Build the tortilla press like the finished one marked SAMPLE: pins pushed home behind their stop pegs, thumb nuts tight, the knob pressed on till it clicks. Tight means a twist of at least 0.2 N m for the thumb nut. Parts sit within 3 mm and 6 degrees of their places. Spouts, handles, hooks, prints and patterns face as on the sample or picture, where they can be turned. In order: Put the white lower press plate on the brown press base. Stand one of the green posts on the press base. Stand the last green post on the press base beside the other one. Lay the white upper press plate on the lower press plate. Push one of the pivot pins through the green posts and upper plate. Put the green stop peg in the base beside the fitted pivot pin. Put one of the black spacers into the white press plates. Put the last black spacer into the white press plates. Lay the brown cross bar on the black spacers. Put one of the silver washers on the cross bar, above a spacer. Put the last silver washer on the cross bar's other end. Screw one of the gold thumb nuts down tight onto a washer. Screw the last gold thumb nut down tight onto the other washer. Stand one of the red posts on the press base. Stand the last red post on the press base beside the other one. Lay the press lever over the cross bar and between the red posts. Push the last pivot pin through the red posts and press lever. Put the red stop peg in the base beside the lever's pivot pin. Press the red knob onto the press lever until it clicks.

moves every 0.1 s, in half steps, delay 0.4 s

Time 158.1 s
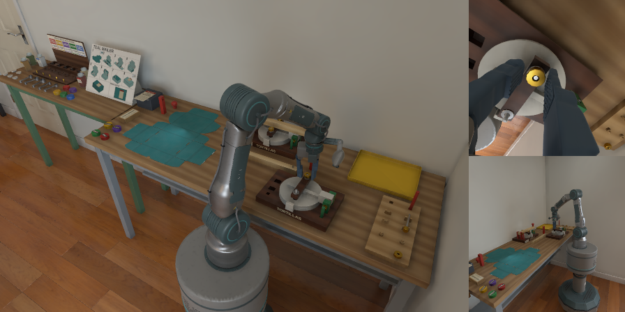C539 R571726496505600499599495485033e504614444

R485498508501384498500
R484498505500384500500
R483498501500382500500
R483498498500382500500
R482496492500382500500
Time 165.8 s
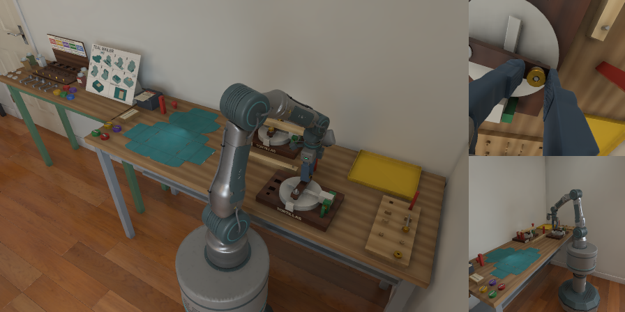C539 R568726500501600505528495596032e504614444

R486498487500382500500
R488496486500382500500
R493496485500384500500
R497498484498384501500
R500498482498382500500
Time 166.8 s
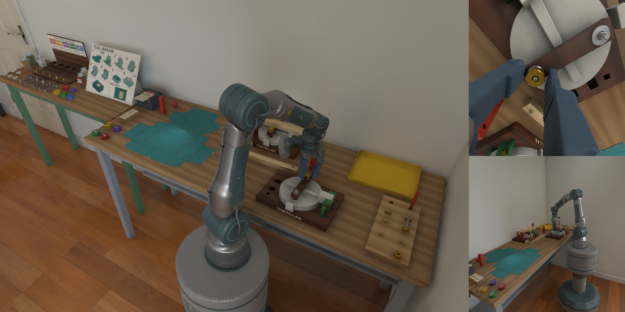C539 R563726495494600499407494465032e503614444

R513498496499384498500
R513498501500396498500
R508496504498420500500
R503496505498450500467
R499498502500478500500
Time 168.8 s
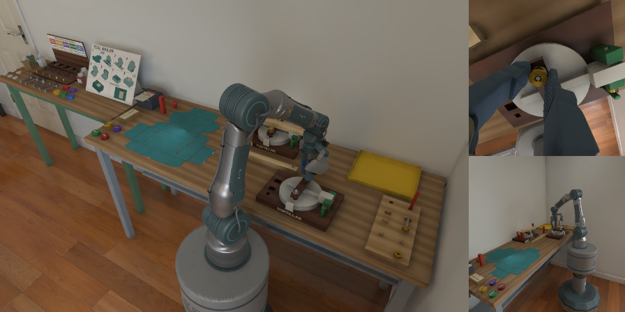C539 R568726493501600495524495403025e503614444

R489498506503612501500
R491498508500612500500
R493498509500610500500
R495498511502610501500
R497498512502612501500
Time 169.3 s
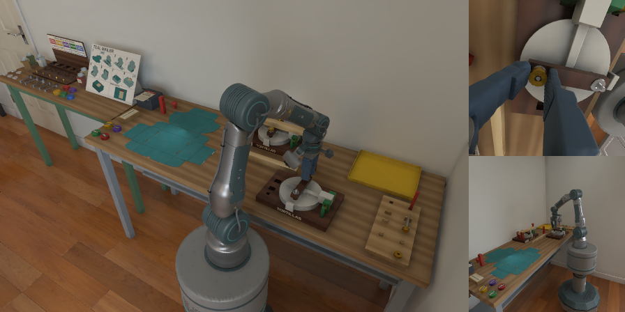C539 R564726494495600497424494435025e504614444

R499498512502612500500
R502498510502610500500
R506498509502610499500
R507498507500612500500
R509498506501612501500
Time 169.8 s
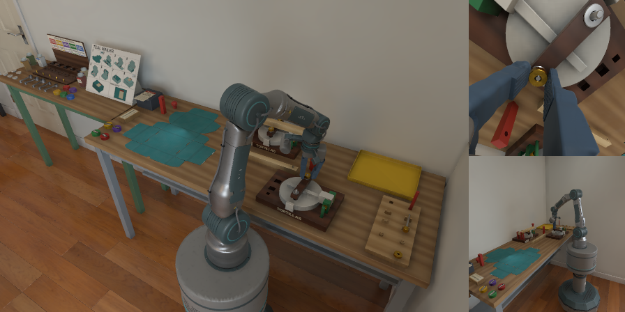C539 R564726497494600502406494534025e504614444

R510498504503612499500
R510498502503610499500
R510498499500610500500
R510498497500612500500
R509498493500612500500
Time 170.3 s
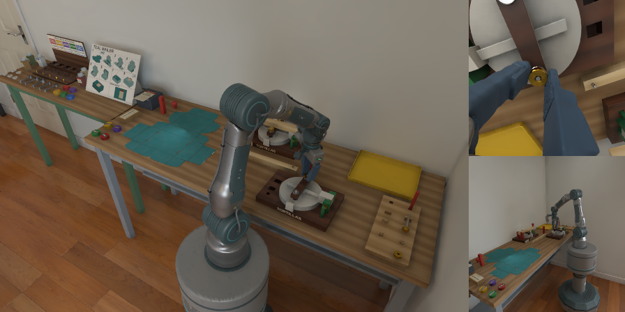C539 R566726499498600505473494596025e504614444

R507498492502612499500
R504498489500614500500
R501500486500616500500
R501500485500614500500
R500500485500600500500
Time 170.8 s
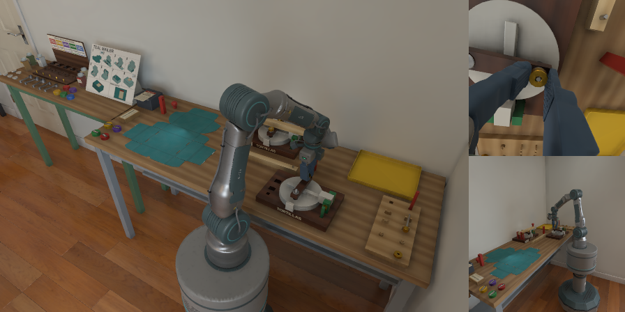C539 R570726499504600504576494565025e503614444

R496500490500578500500
R495500493500552500500
R495500497498524501500
hold
hold
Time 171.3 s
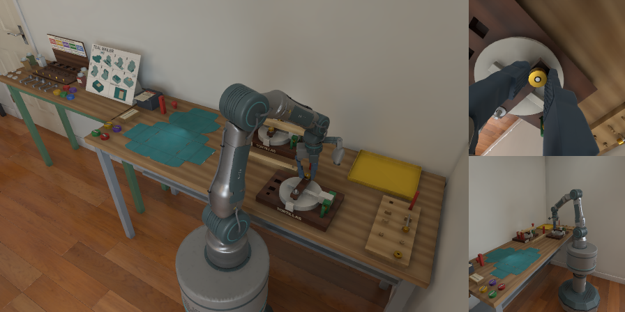C539 R570726496505600500599495484025e503614444

R496500500500500500510
R496500500500500500508
hold
hold
R497498499500496500500
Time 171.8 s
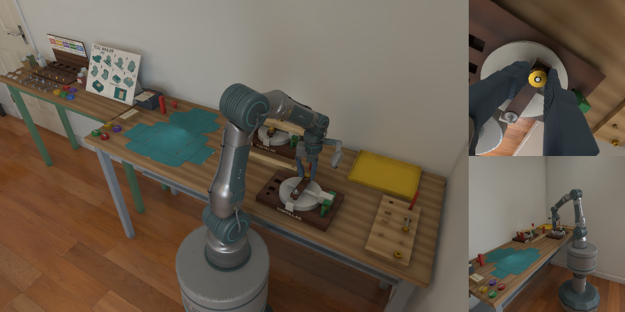C539 R570726495505600498595495468025e503614444

R501496502500478500500
R504496505500456500500
R504496507500428500500
R500498510500406500500
R494498512500398500500
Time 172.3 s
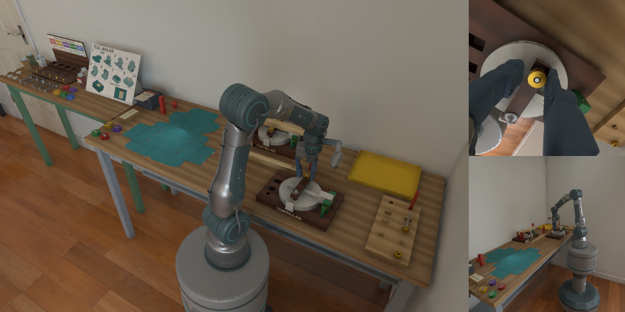C539 R570726495505600498595495471033e503614444

R492498513500396498500
R490498511501396498500
R489498507500400500500
R489496503500418500500
R492496499500442500467
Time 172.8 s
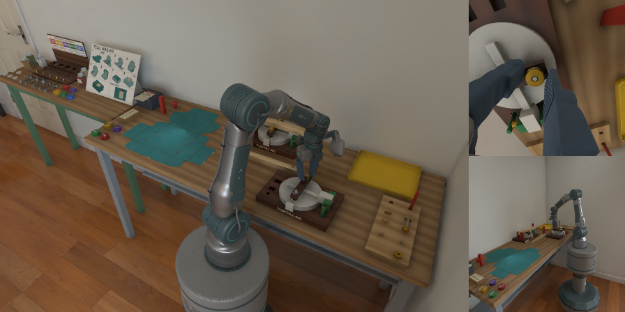C539 R570726498504600502589495546033e504614444

R494498497501470502500
R497498497501490502500
hold
hold
hold
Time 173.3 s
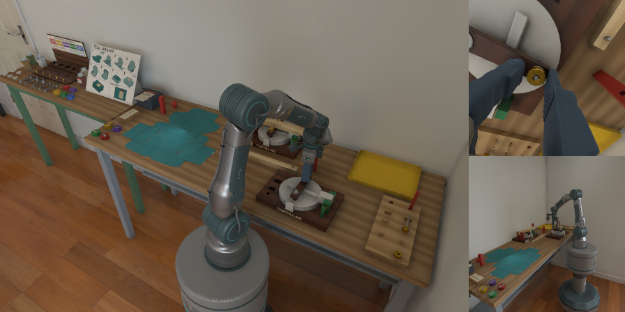C539 R568726500502600505534495594033e503614444

R498498501500504500500
R501498497500524500500
R503498497500546500500
R503498497502554499500
R502498496501552497500
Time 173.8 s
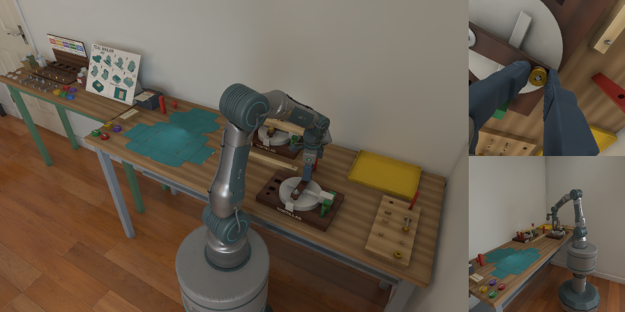C539 R568726499501600505533495594025e503614444

R500498497499532498500
hold
hold
R499498496501528501500
R500498494501550501500
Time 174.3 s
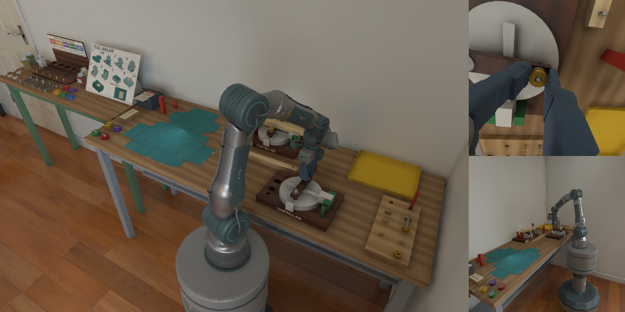C539 R569726499504600504566494574024e503614444

R500498492500558500500
R499498492500554500500
R498498492500536500500
hold
hold
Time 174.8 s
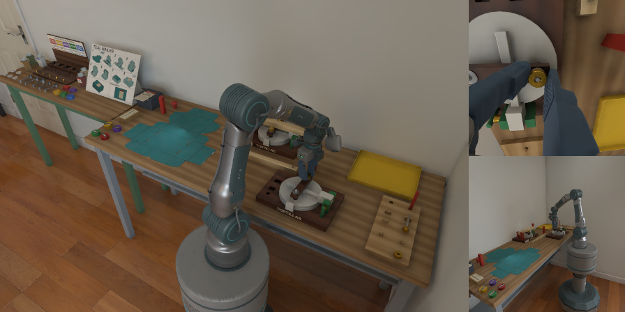C539 R570726498504600503585494553025e503614444

hold
R498498499500500500510
hold
hold
hold
hold
